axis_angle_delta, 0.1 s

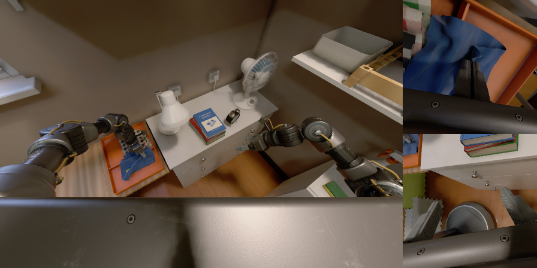R 433 -209 249, 23 60 -76, 69 -65 -30, 90. L 458 368 42, -23 -21 -95, -71 -63 31, 2. Base. Head 0 58. Camera 119 0 844, 53 0 -85, 0 -100 0

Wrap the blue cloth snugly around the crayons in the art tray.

left position: 0.0 0.0 0.0; rotation: -0.17 -0.40 -0.90 0.1; gripper: 0.4
base: 0.0 0.0 0.0
